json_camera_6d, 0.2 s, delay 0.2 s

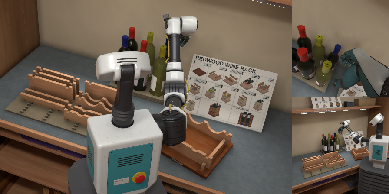R 128 -244 1885, -37 69 63, 27 -56 78, 56, tips 15 12 124, 21 82 125, 4 83 125, -12 83 122, -27 85 109. Base. Camera 1262, 10 -79 -61
{"arm": {"position": [0.128, -0.244, 1.885], "rotation": [-0.890, -0.455, -0.019, 0.272, -0.564, 0.780], "gripper": 0.056, "thumb": [0.015, 0.012, 0.124], "index": [0.021, 0.082, 0.125], "middle": [0.004, 0.083, 0.125], "ring": [-0.012, 0.083, 0.122], "little": [-0.027, 0.085, 0.109]}, "base": [0.000, 0.000, 0.000]}

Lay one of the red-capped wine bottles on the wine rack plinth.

{"arm": {"position": [0.055, -0.288, 1.890], "rotation": [-0.877, -0.422, -0.231, 0.063, -0.577, 0.814], "gripper": 0.056, "thumb": [0.015, 0.011, 0.124], "index": [0.021, 0.083, 0.125], "middle": [0.004, 0.083, 0.125], "ring": [-0.012, 0.083, 0.122], "little": [-0.027, 0.085, 0.109]}, "base": [0.000, 0.000, 0.000]}
